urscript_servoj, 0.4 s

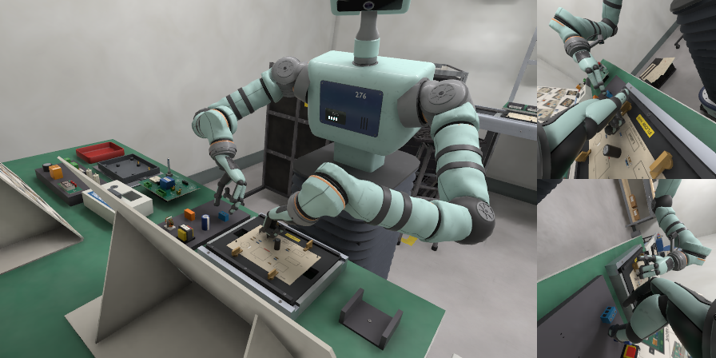R joints 51 46 -37 115 83 -75 -17, 510 -82 48, 45 0 -89, 0 100 0, 22, tips 12 15 105, 12 63 106, 5 37 62. L joints 56 39 -34 94 111 -94 -15, 507 84 24, 1 -2 -100, 2 100 -2, 0, tips 54 -80 67, 19 -43 63, 4 -45 65. Torso joints 177. Camera 972 413 448, -70 -56 -43, -65 76 7
servoj([0.8858, 0.8032, -0.6383, 2.0027, 1.4423, -1.3112, -0.2959]) # right
rq_move(186) # right
set_thumb([0.012, 0.015, 0.105]) # right
set_index([0.012, 0.063, 0.106]) # right
set_middle([0.005, 0.037, 0.062]) # right
servoj([0.9699, 0.6740, -0.5883, 1.6440, 1.9345, -1.6425, -0.2639]) # left
rq_move(255) # left
set_thumb([0.054, -0.080, 0.067]) # left
set_index([0.019, -0.043, 0.063]) # left
set_middle([0.004, -0.045, 0.065]) # left
set_torso([0.177])

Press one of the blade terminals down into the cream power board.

servoj([0.8877, 0.8061, -0.6367, 2.0089, 1.4428, -1.3139, -0.2904]) # right
rq_move(187) # right
set_thumb([0.013, 0.015, 0.105]) # right
servoj([0.9954, 0.6887, -0.6027, 1.6603, 1.9498, -1.6607, -0.2226]) # left
set_thumb([0.054, -0.081, 0.067]) # left
set_middle([0.004, -0.041, 0.066]) # left
